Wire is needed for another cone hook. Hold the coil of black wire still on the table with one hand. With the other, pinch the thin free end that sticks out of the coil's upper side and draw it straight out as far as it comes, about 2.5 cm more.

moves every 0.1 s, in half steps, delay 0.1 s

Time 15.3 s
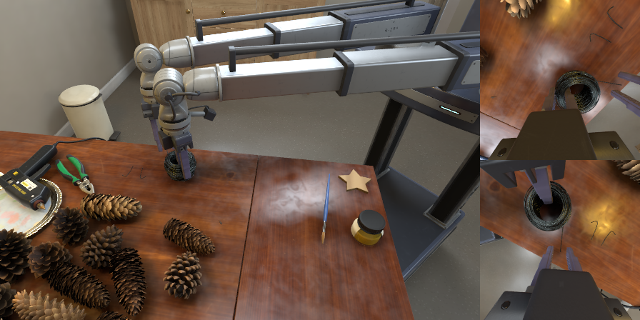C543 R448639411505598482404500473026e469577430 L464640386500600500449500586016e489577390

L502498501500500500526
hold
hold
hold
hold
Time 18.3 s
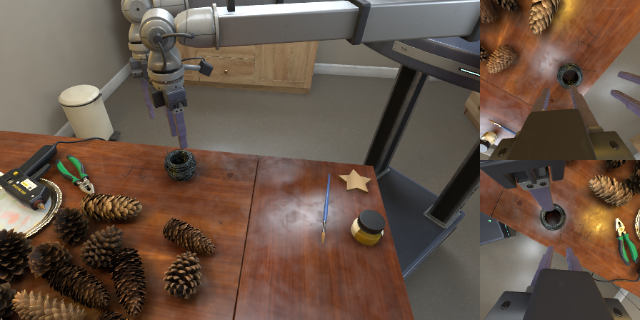C543 R448611410505598482404500473026e469549430 L464612387500600500449500586042e489549390

hold
hold
hold
hold
hold
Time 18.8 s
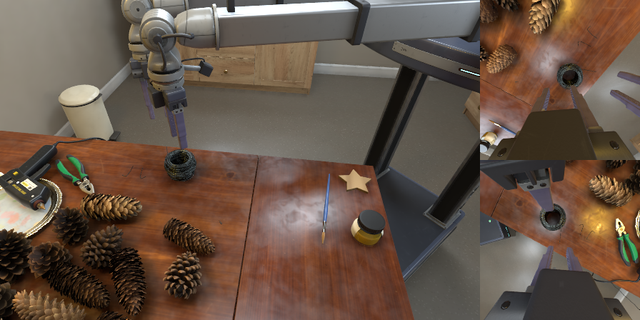C543 R448611410505598482404500473026e469550430 L464613387500600500449500586042e489550390

hold
hold
hold
hold
hold
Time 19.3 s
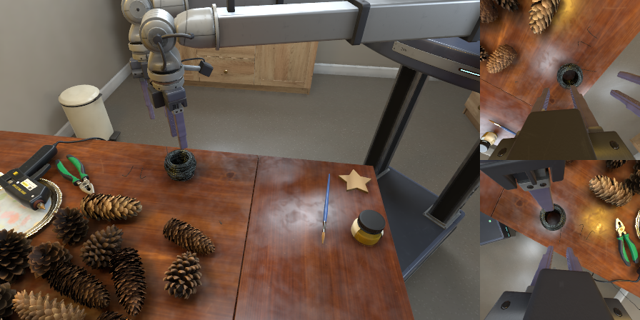C543 R448611410505598482404500473026e469550430 L464613387500600500449500586042e489550390

hold
hold
hold
hold
hold
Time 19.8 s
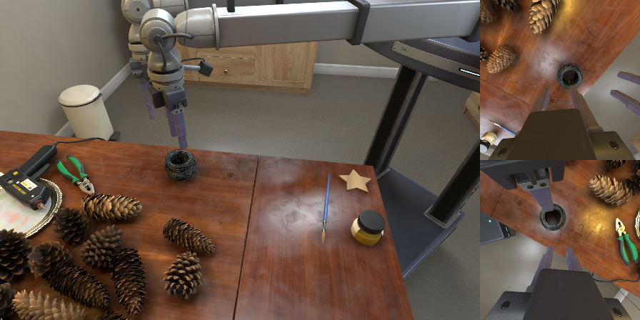C543 R448611410505598482404500473026e469550430 L464613387500600500449500586042e489550390

done
